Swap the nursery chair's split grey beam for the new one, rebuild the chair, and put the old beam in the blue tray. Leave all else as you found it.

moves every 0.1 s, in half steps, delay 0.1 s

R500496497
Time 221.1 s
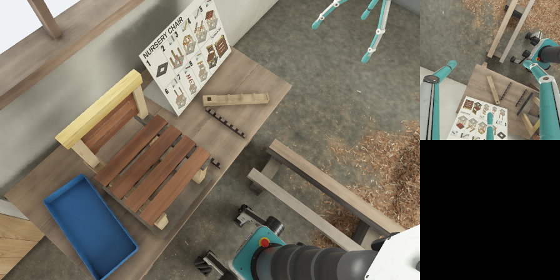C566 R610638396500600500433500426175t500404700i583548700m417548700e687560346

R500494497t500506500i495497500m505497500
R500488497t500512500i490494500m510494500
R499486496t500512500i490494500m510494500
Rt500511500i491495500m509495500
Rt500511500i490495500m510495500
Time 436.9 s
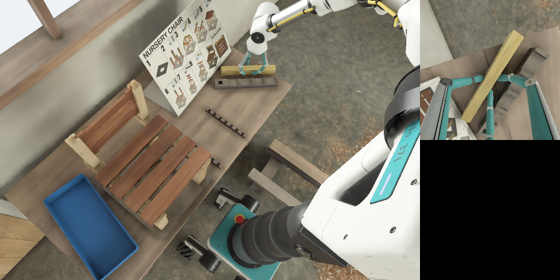C566 R561739439500600500510500400034t500476700i520512699m480512700e602595394

Rt500504498i497496498m503496498
Rt500509497i493493496m508493496
Rt500511497i491493496m509492496
Rt500513497i491492497m509492497
Ri494492498m506492498
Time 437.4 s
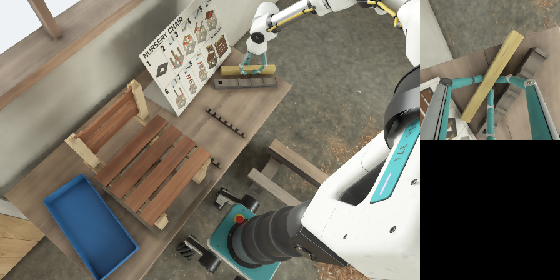C566 R561739439500600500510500400028t500476699i515511698m485511698e602595394

Rt500512497i497492499m505491498
Ri497491498m504490498
hold
hold
R495478493t500513497i496489498m504489497
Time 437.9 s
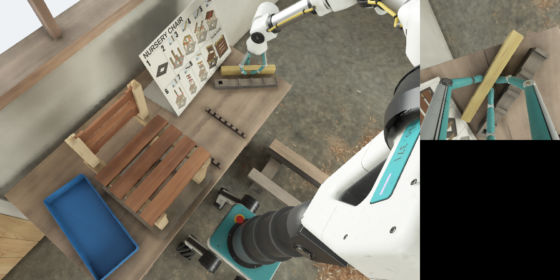C566 R561739439500600500510500400026t500476699i514510698m486510698e602595394

R489458488
R473436475500496500500t500514496i497489498
R454422459500494500500m503489498
R435412446500488500500i498490498
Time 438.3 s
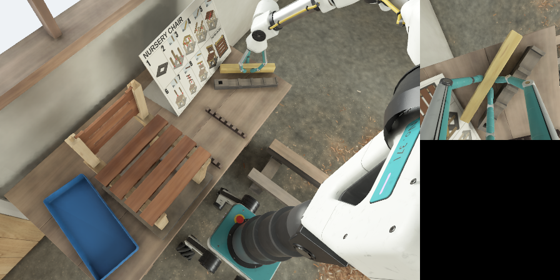C566 R558733437500600500511500401026t500476699i514509698m486509698e606590396

R424406436500486500500
R416402432500482500500e501460512
R413400432500482500500i499490498m502489498
R412402430500482500500
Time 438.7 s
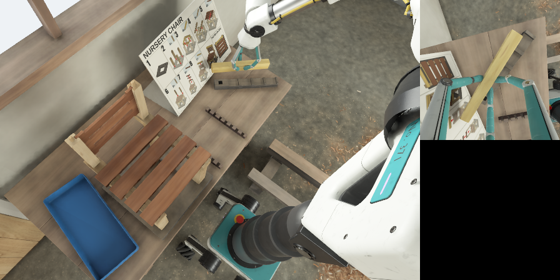C566 R545718427500600501519501402026t500475699i514509698m486509698e608583398

R412402430498482501500
R412402430497482500500
R412402430499482498500
R411404428499482498500
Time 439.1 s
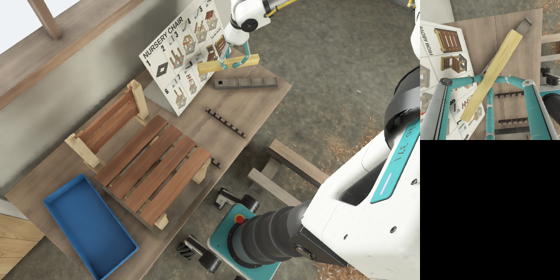C566 R531702416500600500529500404026t500475699i515509698m486509698e606578399

R410404431500482500500e458474510
R411404433500482500500
R411404433500482500500
R411402433500482500500
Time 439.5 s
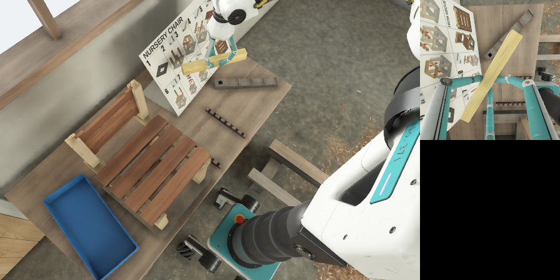C566 R517688406500600500537501407026t500475699i515509698m486509698e600575400

R408402432500482500500
R407402433500482500500
R408402435499482498500e422466501
R408402438500482500500
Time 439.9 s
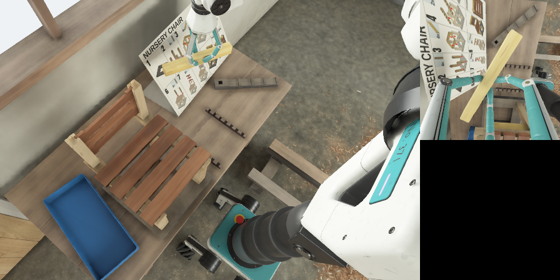C566 R500671394500600501548501412026t500475699i515509698m486509698e586570401

R409402437500482500500
R409402437500482500500
R410402434500482500500
R411406428499482498500
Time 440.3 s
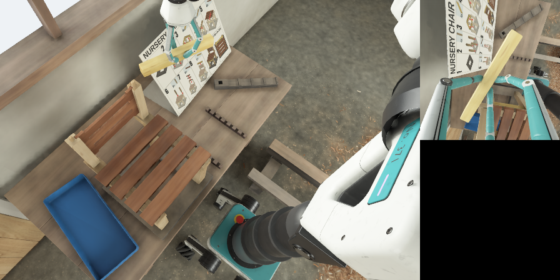C566 R487657386500600500556501417026t500475699i515509698m486509698e576566400

R412408423500482500500
R416414412500482500500e410460473
R421420404500480500500e414460468
R427428392498480501500e413464463
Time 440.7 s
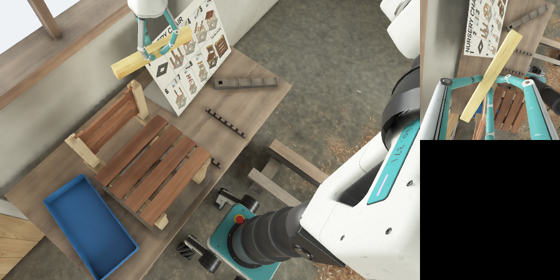C566 R472642374500600500564500423026t500475699i515509698m486509698e560560397

R431436385498482501500e415472459
R437446378500482500500e413476453
R439452374500482500500e412478447
R442462372500482500500e414482443
